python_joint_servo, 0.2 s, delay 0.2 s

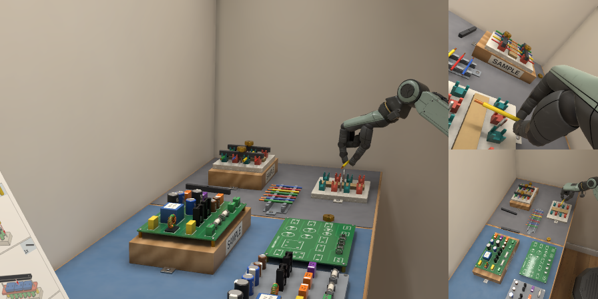R joints 37 6 110 18 -72 -20, 565 -261 934, 18 -2 -98, 95 -25 18, 0, tips 19 46 148, 22 66 150, 8 53 76, -14 51 67. Torso joints 707. Base. Camera 399 1483 1320, 30 -93 -21, -95 -31 2
arm.servo_j([0.649, 0.105, 1.919, 0.321, -1.256, -0.356])
arm.gripper.move(0.000)
arm.move_thumb(0.019, 0.046, 0.148)
arm.move_index(0.022, 0.066, 0.150)
arm.move_middle(0.008, 0.053, 0.076)
arm.move_ring(-0.014, 0.051, 0.067)
torso.move(0.707)
base.move(0.000, 0.000, 0.000)

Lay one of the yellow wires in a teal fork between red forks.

arm.servo_j([0.732, 0.136, 1.807, 0.468, -1.261, -0.583])
arm.move_thumb(0.021, 0.059, 0.143)
arm.move_index(0.024, 0.054, 0.145)
arm.move_ring(-0.014, 0.050, 0.068)
